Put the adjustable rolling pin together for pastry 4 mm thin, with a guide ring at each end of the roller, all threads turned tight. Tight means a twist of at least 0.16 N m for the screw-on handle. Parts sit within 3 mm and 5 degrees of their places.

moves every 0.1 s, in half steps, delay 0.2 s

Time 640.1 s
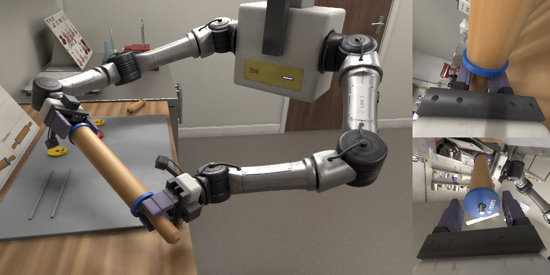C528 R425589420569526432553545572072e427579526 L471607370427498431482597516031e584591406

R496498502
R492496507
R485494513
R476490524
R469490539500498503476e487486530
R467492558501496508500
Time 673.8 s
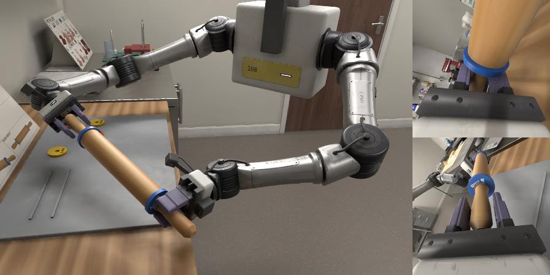C528 R419590432572519433432542440040e425585535 L478607373431498428480597516031e589591414

R500500500408478586500
R498498499410476587500
R498500499411476585500
R498500499409476584500e508512493
R500500500409476584500
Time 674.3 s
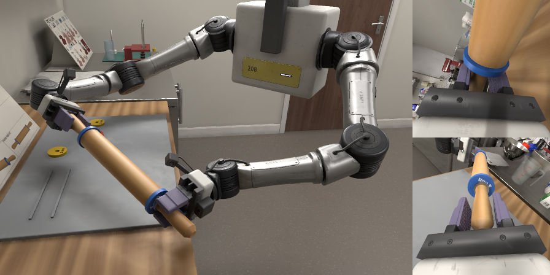C528 R419590432572518433449447432040e427589533 L478607372431498428480597516031e589591414

R500500500410476587500
R501500498408476586500
R500500497409476584500
R498498499409478584500e506510495
R498498499409478584500
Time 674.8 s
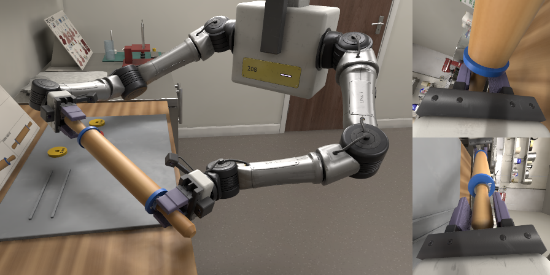C528 R419591432572519433529404505040e430593531 L478607373431498428480597516031e589591414

R500498500410476587500
R501500498411476585500
R500500497408476586500
R498500499409476584500e506506495
R498500499409478584500
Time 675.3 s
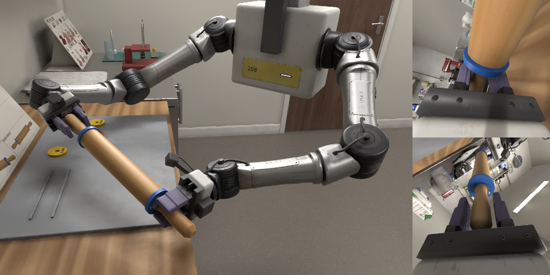C528 R419590432572519433570479569040e432596529 L478607373431498428480597516031e589591414

R498498499416480579485
R500500500444486553500
hold
hold
R498498499500500500500
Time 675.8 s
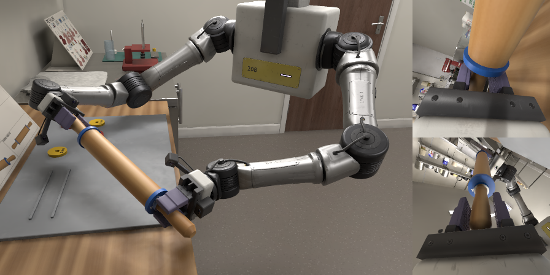C528 R419590432572518433539569561037e434598527 L478607373431498428480597516031e589591414

hold
R500498497506502495494
R500500497536510467500
R498500499569518434500
R500500500587522418500e489490511
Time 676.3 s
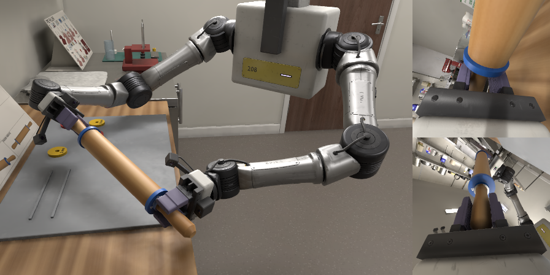C528 R419590432572519433538571560029e434598527 L478607372431498428481597516031e589591414

R500498500591524416500
R500498500589524415500
R498500499589524415500
R500500497590524413500e491488508
R500498497590524413500
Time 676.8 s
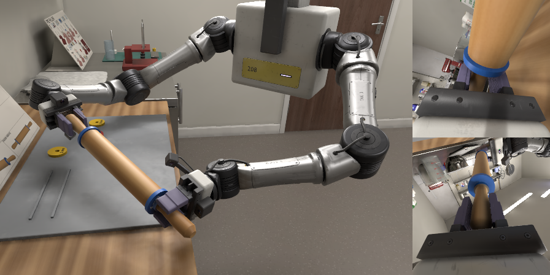C528 R419590432572519433570480569029e432596529 L478607373431498428481597516031e589591414

R498498499591524416500
R498500499589524415500
R500500500590524413500e490488510
R501500498590524413500
R498498499589524415500
